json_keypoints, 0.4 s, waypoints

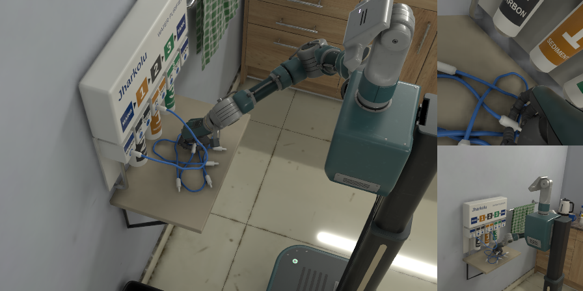R 532 -112 5, 0 -1 -100, 99 16 0, 2, tips 18 34 106, 20 57 108, 6 44 63, -10 42 56, -22 41 51. Camera 102 870 1436, 20 -57 -80, -94 -34 1
{"arm": {"points": [531.4, -110.6, 125.3, 520.9, -113.8, 5.4, 542.4, -110.4, 5.3], "thumb": [17.9, 34.0, 106.0], "index": [19.6, 57.3, 107.9], "middle": [6.4, 44.2, 62.9], "ring": [-9.9, 41.5, 56.4], "little": [-21.5, 41.3, 50.9]}}

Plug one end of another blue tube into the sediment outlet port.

{"arm": {"points": [537.0, -103.7, 120.5, 525.9, -99.8, 0.6, 545.6, -96.4, 0.6], "thumb": [17.9, 34.5, 105.5], "index": [19.5, 56.8, 107.4], "middle": [6.4, 44.6, 62.6], "ring": [-10.1, 41.7, 56.3], "little": [-21.3, 41.7, 50.4]}}
